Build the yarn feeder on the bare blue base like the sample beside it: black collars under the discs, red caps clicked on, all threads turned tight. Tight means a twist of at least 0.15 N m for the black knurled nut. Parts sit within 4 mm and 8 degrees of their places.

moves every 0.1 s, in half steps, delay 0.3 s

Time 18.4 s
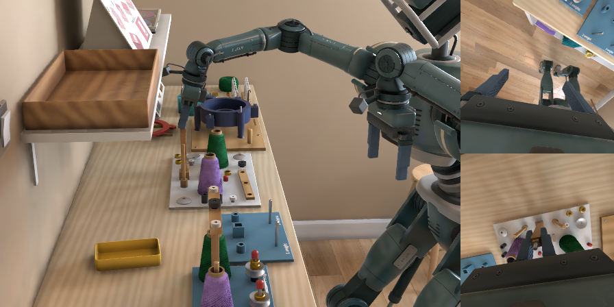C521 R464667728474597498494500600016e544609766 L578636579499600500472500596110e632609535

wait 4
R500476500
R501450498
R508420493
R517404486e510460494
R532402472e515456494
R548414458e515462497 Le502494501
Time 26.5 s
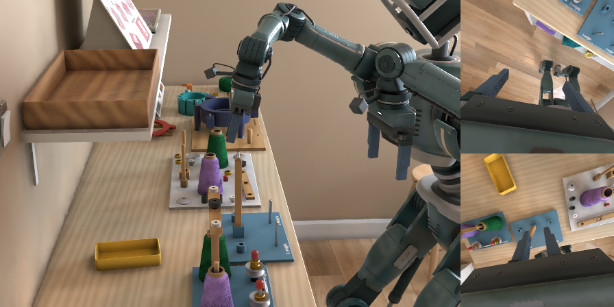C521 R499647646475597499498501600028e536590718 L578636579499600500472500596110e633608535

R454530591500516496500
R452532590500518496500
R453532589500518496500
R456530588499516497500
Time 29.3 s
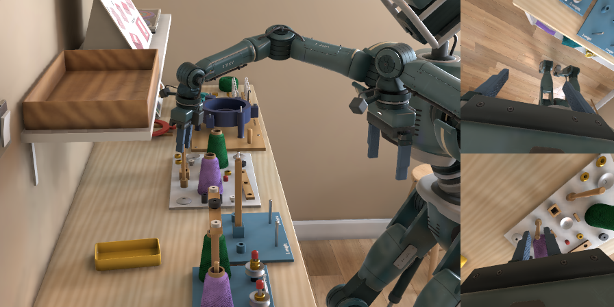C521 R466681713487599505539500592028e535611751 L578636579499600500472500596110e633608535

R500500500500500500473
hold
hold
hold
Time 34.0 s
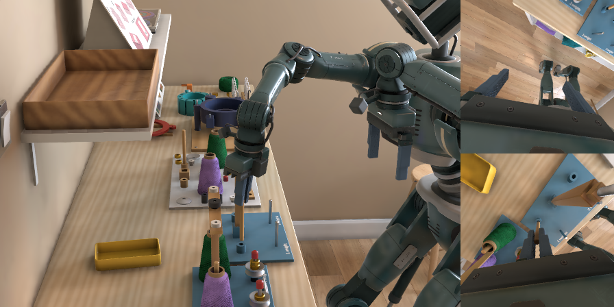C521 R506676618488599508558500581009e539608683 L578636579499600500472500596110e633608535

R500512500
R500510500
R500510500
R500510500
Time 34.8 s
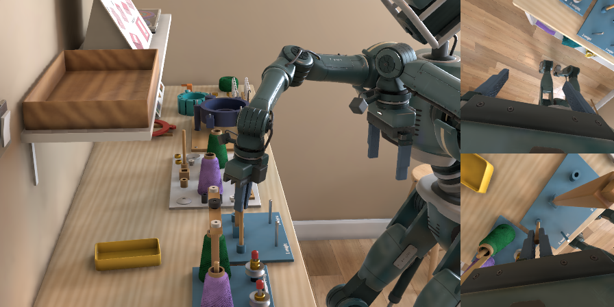C521 R506680618488599508558500581009e538611683 L578636579499600500472500596110e633608535

R500512500
R500512500
R500508500
hold
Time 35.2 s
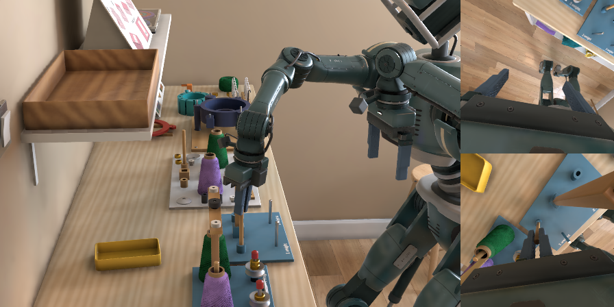C521 R506682618488599508558500581009e538612683 L578636579499600500472500596110e633608535

hold
R500502500500500500512
hold
hold
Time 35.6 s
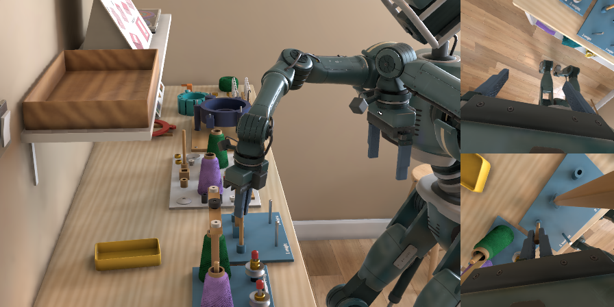C521 R506683618488599508558500581009e538612683 L578636579499600500472500596110e633608535

hold
R500486500
R500462500
R498432504
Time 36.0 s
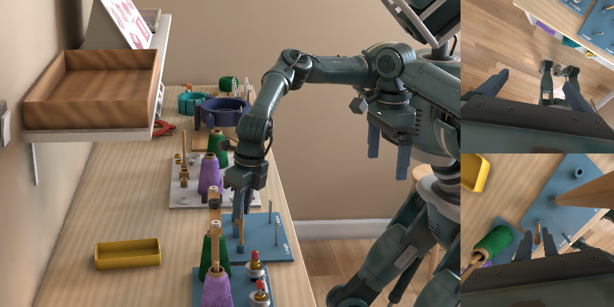C521 R506684618488599508558500581021e538613682 L578636579499600500472500596110e633608535

R498408508
R496394516
R493394528
R487402545500500500507
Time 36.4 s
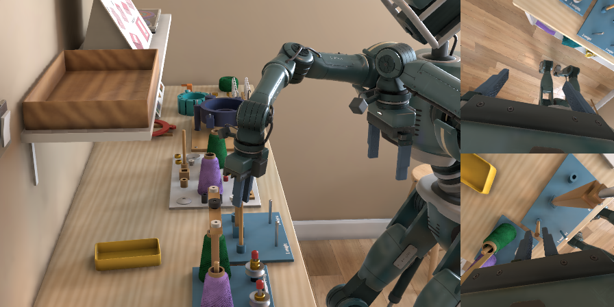C521 R506673619488599508558500581021e539609683 L578636579499600500472500596110e633608535

R480414562e498448554
R474432577501498498500e496456569
R471450589
R467468601
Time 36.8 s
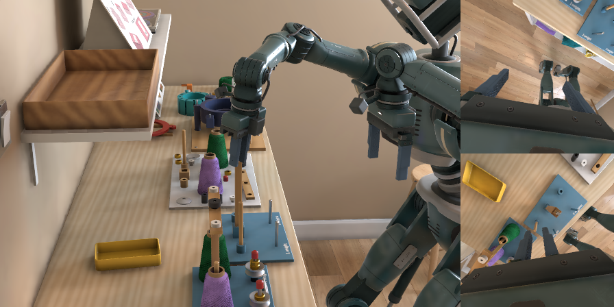C521 R503652626488599508558501581027e539597690 L578636579499600500472500596110e633608535

R466484607500498500500
R463498608
R464508606
R464516606e499504584
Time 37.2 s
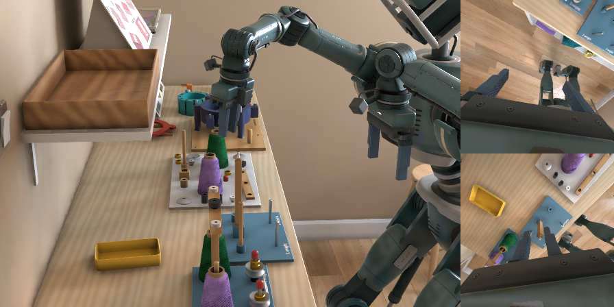C521 R497642646488599508557500582028e537590706 L578636579499600500472500596110e633608535

R465522604e504508580
R465526604e505516578
R466530602501498498500e506520572
R466532602
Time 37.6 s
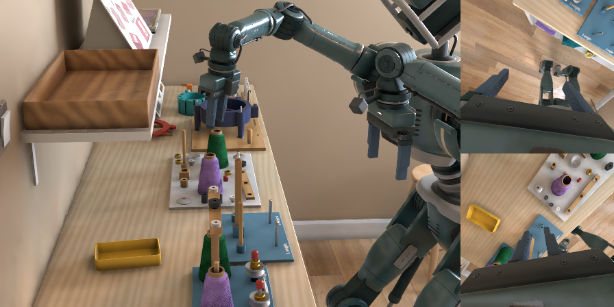C521 R489644669488599508557500582028e536590726 L578636579499600500472500596110e633608535

R466532602
R467532605
R465532604
R466532602500498500500
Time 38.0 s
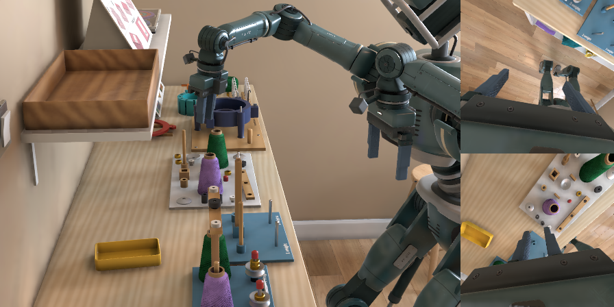C521 R482650691489599508556500583028e537594742 L578636579499600500472500596110e633608535

R467532601
R466532602e514520537
R466534602e512520532
R466534598e509524525
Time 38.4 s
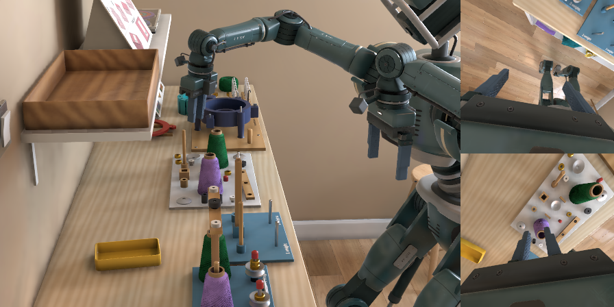C521 R474657713489599507555500583028e540600754 L578636579499600500472500596110e633608535

R469540593e505524519
R476542573502498501500
R485540544
R494530519
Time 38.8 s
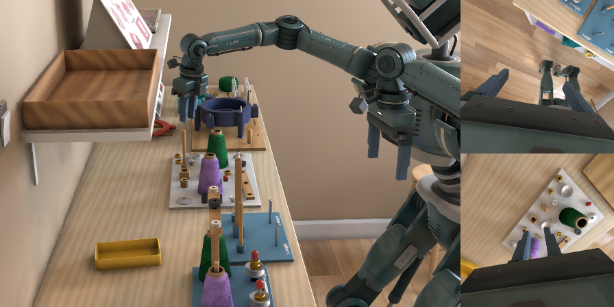C521 R467665735489599507555500584028e542605761 L578636579499600500472500596110e633608535

R497516505
hold
hold
R501500498
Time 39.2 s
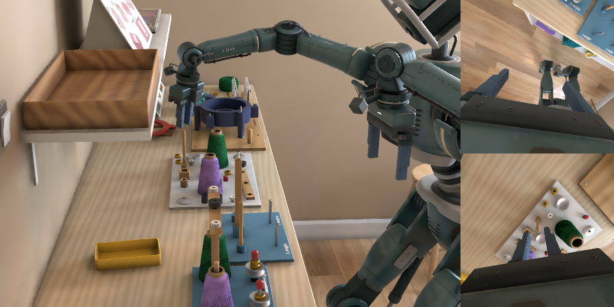C521 R464672743489599508554500584028e542610763 L578636579499600500472500596110e633608535

hold
R500500500
hold
hold
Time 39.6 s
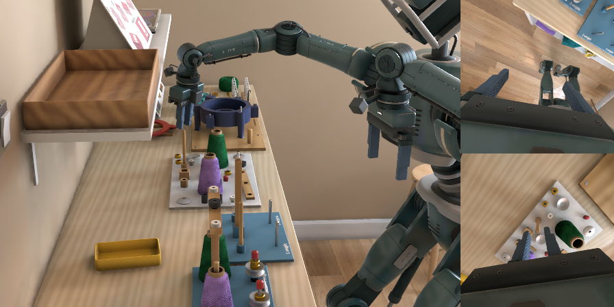C521 R464673743488599508554500584028e542610763 L578636579499600500472500596110e633608535

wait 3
R499526502
R497548501
R497554501
R498542499
R500524500
hold
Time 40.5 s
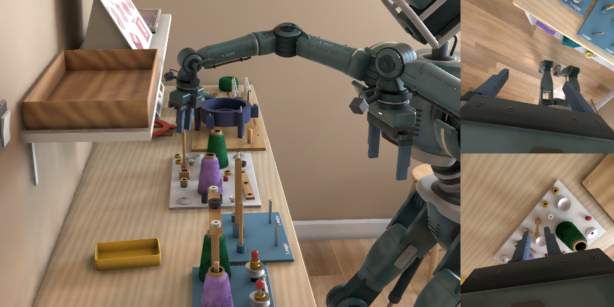C521 R464678743489599508554499584028e541612763 L578636579499600500472500596110e633608535

hold
R502500501500500500472
hold
hold
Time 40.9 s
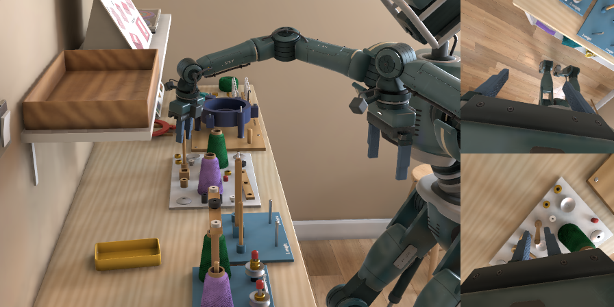C521 R464684743488599508554500584028e541614763 L578636579499600500472500596110e633608535

hold
hold
hold
hold
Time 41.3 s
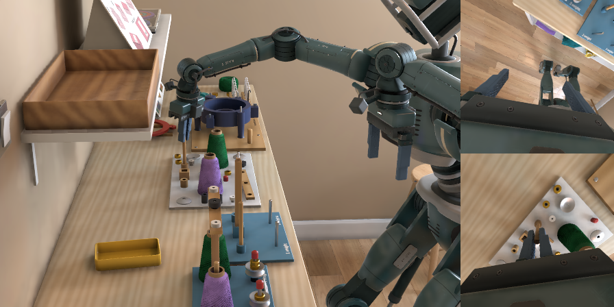C521 R464684743488599508554500584010e541614763 L578636579499600500472500596110e633608535

hold
R500476500
R501452498
R514444487499504502500
R531452473498510499500
R549468456498522499500
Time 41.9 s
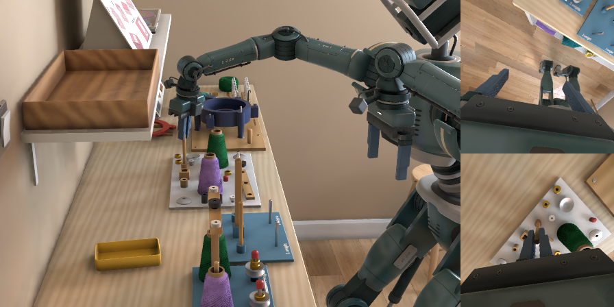C521 R464680743488599508554500584009e541614763 L578636579499600500472500596110e633608535

R564484442498532499500
R572494435498536499500e516482513
R574498436497538496500e511482506
R573500433497538496500e506486501
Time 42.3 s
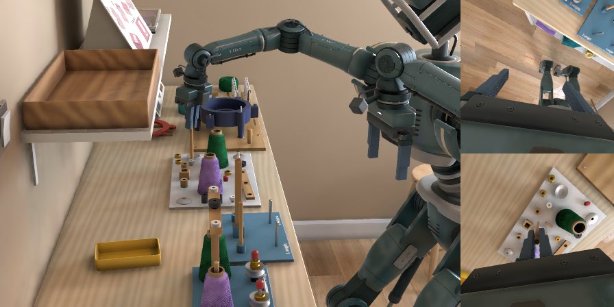C521 R472671736489599508564501577009e544609766 L578636579499600500472500596110e633608535

R572500432499538497500e499486493
R566498427498536499500e494484485
R561500422498538499500e487482474
R554498418498538499500e480480462
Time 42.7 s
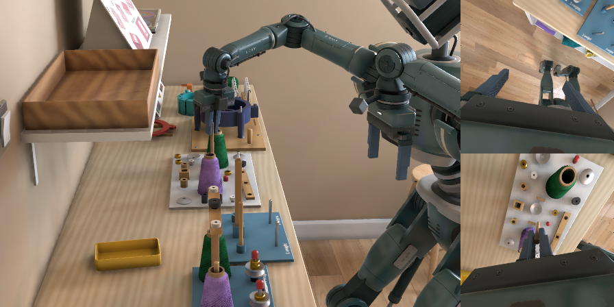C521 R488671722493599510582501557009e547606768 L578636579499600500472500596110e633608535

R545498415498538499500
R534498409500536500500
R527498405501538498500
R515498403500538500500
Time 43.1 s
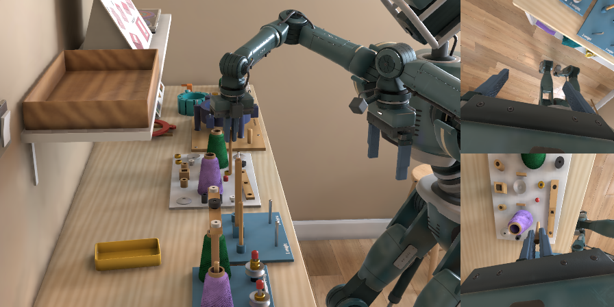C521 R501670705496599511595500532009e544602763 L578636579499600500472500596110e633608535

R503500403500538500500e471486411
R496498404500536500500
R494498403500536500500
R491504404502534501500
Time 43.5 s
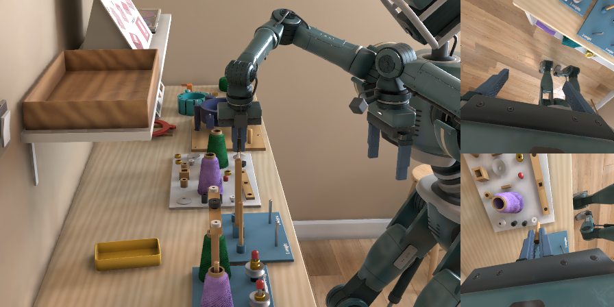C521 R505670688499599512600500509009e537598747 L578636579499600500472500596110e633608535

R491512413502530501500
R494522440500520500500
R497528469
R497522489499502502500
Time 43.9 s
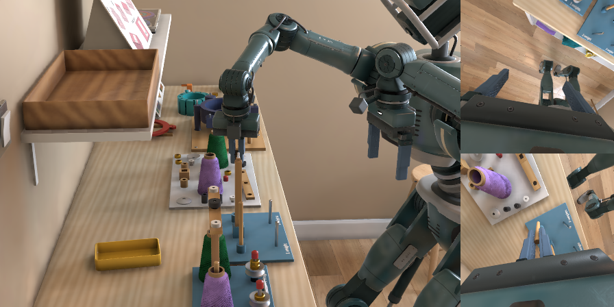C521 R504671665503599514598500479009e532598727 L578636579499600500472500596110e633608535

R498512499
hold
hold
R500500500
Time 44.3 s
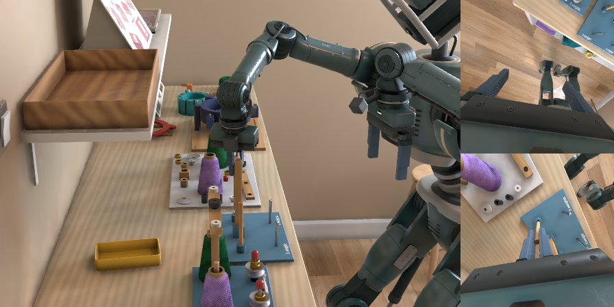C521 R503675658504599513596500473009e531601718 L578636579499600500472500596110e633608535

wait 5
R500502500
R500508500
R500512500
R500512500
R500510500
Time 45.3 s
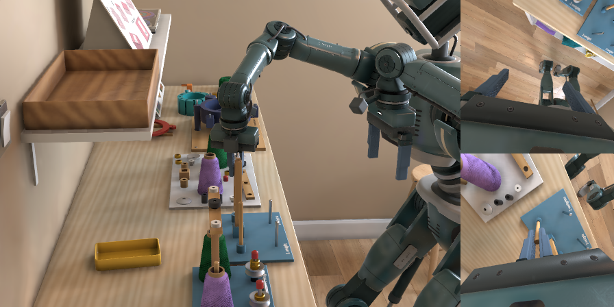C521 R503676658503599513596500473009e531602718 L578636579499600500472500596110e633608535

R500510500
R500510500
R500510500
R500510500
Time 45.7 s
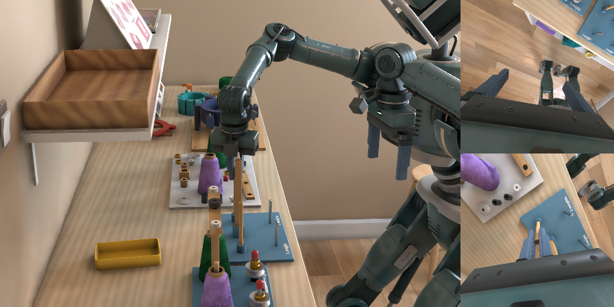C521 R503678658504599513596500473009e531603718 L578636579499600500472500596110e633608535

R500510500
R500510500
R500510500
R500510500
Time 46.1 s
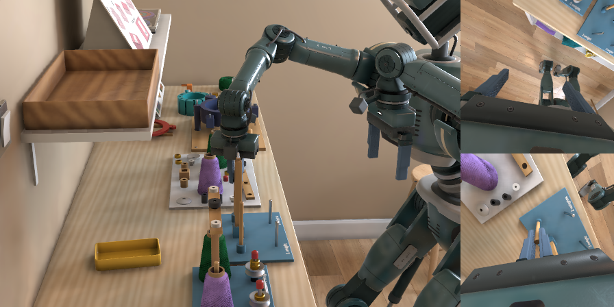C521 R504681658504599513596500473009e530604717 L578636579499600500472500596110e633608535

R500512500
hold
R500504500
hold
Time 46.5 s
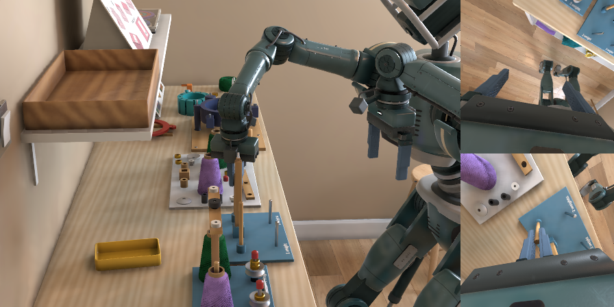C521 R504683658504599513596500473009e530605717 L578636579499600500472500596110e633608535

hold
hold
hold
hold
